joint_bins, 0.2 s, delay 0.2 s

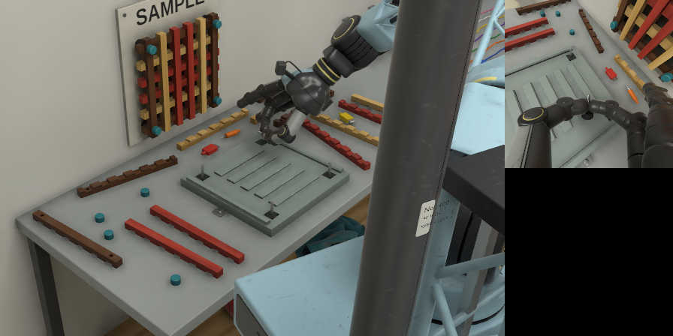R joints 61 61 50 103 0 36 -15, 715 -113 919, 22 64 -74, 97 -25 7, 0, tips 0 -13 158, 30 101 174, 0 9 160, -30 100 174. Torso joints 559. Camera -377 513 1676, 73 -40 -56, -47 -88 2

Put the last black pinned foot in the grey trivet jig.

137 149 133 117 141 144 114 0 128 128 128 128 128 128 128 128 128 128 128 128 128
